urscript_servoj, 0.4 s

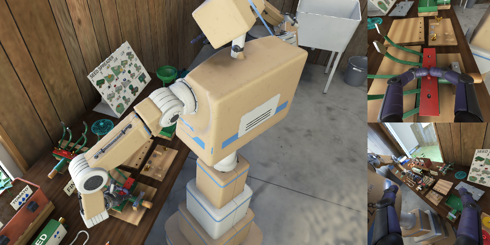R joints 66 59 -37 124 -57 29 -157, 339 -123 1351, 7 91 -40, 86 -26 -44, 126, tips 0 -74 146, 0 74 147. L joints 10 72 -103 71 42 41 141, 180 425 899, 44 -67 -60, -85 -53 -3, 0, tips 0 9 130, 0 -8 131. Torso joints 694. Base. Camera -501 610 1955, 56 -43 -71, -61 -79 -1
servoj([1.1536, 1.0333, -0.6414, 2.1655, -0.9948, 0.5022, -2.7382]) # right
rq_move(0) # right
set_thumb([0.000, -0.074, 0.146]) # right
set_index([0.000, 0.074, 0.147]) # right
servoj([0.1808, 1.2565, -1.8032, 1.2353, 0.7390, 0.7069, 2.4675]) # left
rq_move(255) # left
set_thumb([0.000, 0.009, 0.130]) # left
set_index([0.000, -0.008, 0.131]) # left
set_torso([0.694])
set_base([0.000, 0.000, 0.0000])

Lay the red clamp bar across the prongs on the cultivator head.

servoj([0.1550, 1.2139, -1.7802, 1.1731, 0.7517, 0.7189, 2.4861]) # left
set_thumb([0.000, -0.008, 0.118]) # left
set_index([0.000, 0.017, 0.111]) # left
set_base([0.000, 0.000, 0.0001])
